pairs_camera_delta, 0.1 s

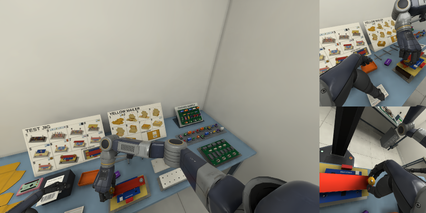R -232 403 513, -1 84 54, -12 53 -84, 20, tips 15 29 124, 24 64 125, 6 64 125, -10 40 61, -21 39 55. L -415 397 435, 53 60 60, 6 68 -73, 96, tips 15 12 123, 21 -106 124, 4 -106 125, -13 -107 122, -28 -104 102. Base. Camera 715, 0 -85 -53

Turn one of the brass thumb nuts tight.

R: position x=+0 y=+0 z=+0 rotation rx=-0.1 ry=+23.0 rz=+14.2 grip=-15 thumb thumb_x=+2 thumb_y=+14 thumb_z=-4 index index_x=-1 index_y=-7 index_z=-2 middle middle_x=+0 middle_y=-7 middle_z=-3 ring ring_x=+0 ring_y=+0 ring_z=-2 little little_x=+0 little_y=+0 little_z=-1 | L: position x=+0 y=+0 z=+0 | base forward=+0 left=+0 turn_left=+0.0
